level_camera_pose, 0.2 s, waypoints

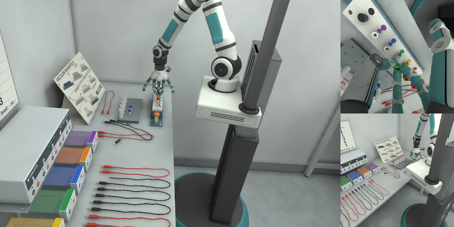R -7 711 1351, 2 100 -3, 1 -3 -100, 11, tips 0 -13 145, 90 -29 145, 8 11 146, -7 11 146, -89 -29 145. Base. Camera 843, 5 53 84, 100 -9 0
R498678588502600497501497400011t500500500i500500500m500500500r500500500l500500500 B500500500

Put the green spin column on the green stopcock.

Rt500501499m500501500r500501500
